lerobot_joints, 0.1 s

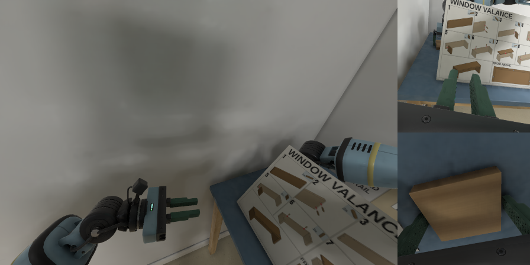R joints 113 66 -119 95 -107 68 -76, 481 -493 16, 10 -26 -96, 93 36 0, 110. L joints 43 39 -46 132 -98 38 -31, 337 -14 177, 9 -98 -17, -100 -9 0, 20. Torso joints 469. Base. Camera 160 -9 545, 82 -8 -57, -10 -99 0
{"right_j1.pos": 113.0, "right_j2.pos": 65.9, "right_j3.pos": -119.3, "right_j4.pos": 94.6, "right_j5.pos": -107.3, "right_j6.pos": 67.7, "right_j7.pos": -76.1, "right_grip.pos": 100, "left_j1.pos": 43.3, "left_j2.pos": 38.6, "left_j3.pos": -45.5, "left_j4.pos": 131.9, "left_j5.pos": -97.7, "left_j6.pos": 38.4, "left_j7.pos": -30.7, "left_grip.pos": 18, "t1.pos": 468.8, "forward.pos": 0.0, "left.pos": 0.0, "turn_left.pos": 0.0}

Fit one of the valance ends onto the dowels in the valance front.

{"right_j1.pos": 113.0, "right_j2.pos": 65.9, "right_j3.pos": -119.3, "right_j4.pos": 94.6, "right_j5.pos": -107.3, "right_j6.pos": 67.7, "right_j7.pos": -76.1, "right_grip.pos": 77, "left_j1.pos": 43.3, "left_j2.pos": 38.6, "left_j3.pos": -45.5, "left_j4.pos": 131.9, "left_j5.pos": -97.7, "left_j6.pos": 38.4, "left_j7.pos": -30.7, "left_grip.pos": 18, "t1.pos": 468.8, "forward.pos": -0.1, "left.pos": 0.0, "turn_left.pos": 0.0}
